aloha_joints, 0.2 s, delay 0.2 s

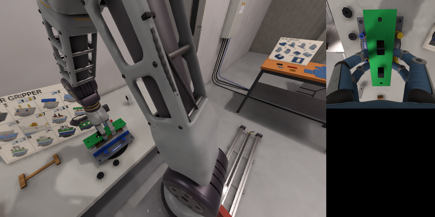R joints -10 19 125 0 36 10, 690 76 122, 0 0 -100, 100 1 0, 50, tips 19 -32 146, 18 33 146, -18 33 146, -18 -33 146. Torso joints 435. Base. Camera 258 129 564, 51 -54 -66, -73 -69 0
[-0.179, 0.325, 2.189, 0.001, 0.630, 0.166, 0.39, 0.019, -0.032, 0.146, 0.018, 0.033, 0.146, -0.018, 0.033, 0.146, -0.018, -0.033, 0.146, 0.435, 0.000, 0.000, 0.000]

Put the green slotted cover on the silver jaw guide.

[-0.175, 0.360, 2.200, 0.011, 0.587, 0.154, 0.28, 0.019, -0.010, 0.140, 0.018, 0.001, 0.136, -0.018, 0.001, 0.136, -0.018, -0.001, 0.136, 0.435, 0.000, 0.000, 0.000]
